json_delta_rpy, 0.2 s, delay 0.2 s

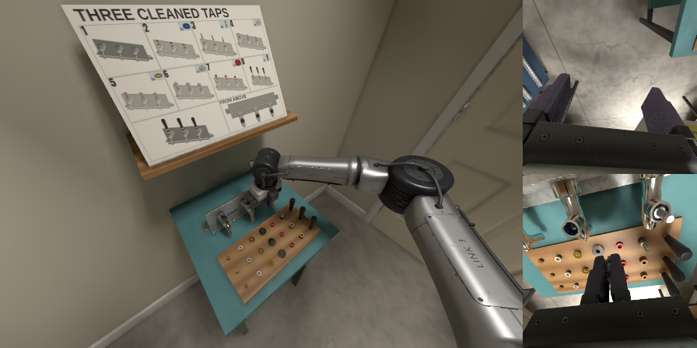R 583 -156 934, 4 1 -100, 31 -95 0, 7. L 356 353 1175, 0 0 -100, 0 -100 0, 94. Base. Head -19 44. Camera 238 -27 1423, 68 -23 -69, -32 -95 0

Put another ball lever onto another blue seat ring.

{"right": {"position": {"x": 8.0, "y": 12.1, "z": 1.6}, "grip": 0.00}}
